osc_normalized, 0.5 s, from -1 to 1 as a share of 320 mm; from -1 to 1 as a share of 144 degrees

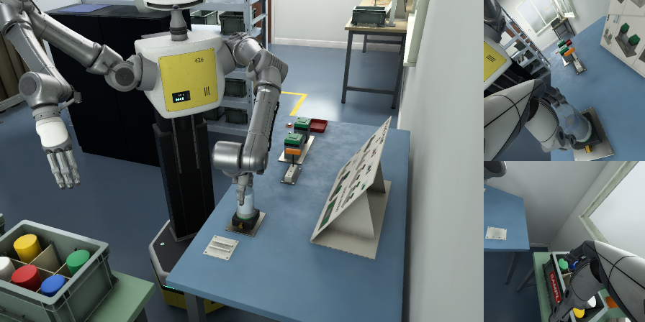R 478 -477 288, 0 0 -100, 100 0 0, 104, tips 9 -10 133, 25 112 135, 7 113 135, -11 113 131. L 593 -15 116, 1 1 -100, 80 -60 0, 56, tips 13 -14 134, 26 -86 135, 7 -87 135, -12 -47 60. Base. Camera 1469 -424 841, -77 36 -53, 44 90 -4

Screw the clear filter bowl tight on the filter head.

[0.000, 0.000, 0.000, 0.000, 0.000, 0.000, -1.00, 0.000, 0.000, 0.000, 0.000, 0.000, 0.000, 0.000, 0.000, 0.000, 0.000, 0.000, 0.000, 0.003, 0.001, 0.000, -0.004, -0.001, 0.428, -0.18, -0.001, 0.002, -0.001, 0.000, -0.008, 0.000, 0.000, -0.009, 0.000, 0.002, 0.008, 0.022, 0.000, 0.000, 0.000]
